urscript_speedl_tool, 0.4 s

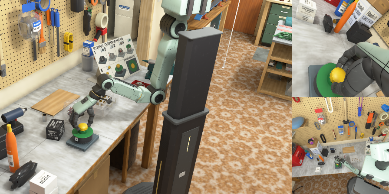R -229 1019 1404, 1 100 0, -90 1 -44, 40, tips 20 26 148, 31 85 150, 8 86 149, -14 51 68. Base. Camera 1128, 5 50 86, 100 -10 0

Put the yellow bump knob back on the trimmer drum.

speedl(in_tool([0.000, 0.000, 0.000, 0.00, 0.00, 1.34]), a=5)
rq_move(200)
set_thumb([0.000, -0.008, 0.000])
set_index([-0.002, 0.001, 0.000])
set_middle([0.000, 0.003, 0.001])
set_ring([0.000, 0.000, 0.000])
set_base([0.000, 0.000, 0.000])
